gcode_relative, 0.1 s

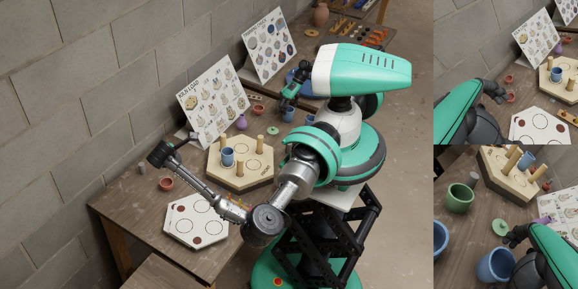R 381 -412 79, 0 0 -100, 25 97 0, 73, tips 15 3 125, 24 90 125, 6 91 126, -10 40 66, -22 39 59. L 377 426 385, -18 -29 -94, -87 50 1, 70, tips 15 -4 125, 24 -89 126, 6 -89 125, -10 -40 66, -21 -39 59. Base. Camera -245 1083 1322, 43 -59 -68, -82 -58 -1

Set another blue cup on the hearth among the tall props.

T1 G91 G1 X0.2 Y-0.2 Z-6.9 A0.0 B0.0 C0.0 S64.5
T1 M100 (index) 0.0 -1.1 0.0
T1 M100 (middle) 0.0 -1.0 0.0
T2 G91 G1 X0.0 Y0.0 Z0.0 A0.0 B0.0 C0.0 S69.8
